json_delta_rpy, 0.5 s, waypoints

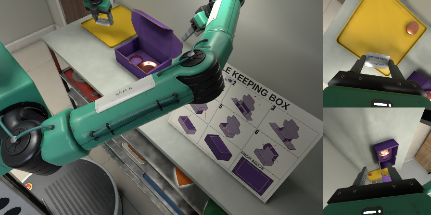R 713 -132 216, -18 51 -84, -98 -2 20, 60. L 621 343 89, 22 12 -97, 49 -87 0, 69. Base. Camera 87 -659 802, 42 46 -78, 74 -67 0

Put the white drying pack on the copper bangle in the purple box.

{"right": {"position": {"x": -0.1, "y": -0.8, "z": -0.1}}, "left": {"position": {"x": -28.7, "y": -204.4, "z": 26.7}, "rotation": {"roll": 1.2, "pitch": -1.7, "yaw": 8.2}, "grip": 0.61}}
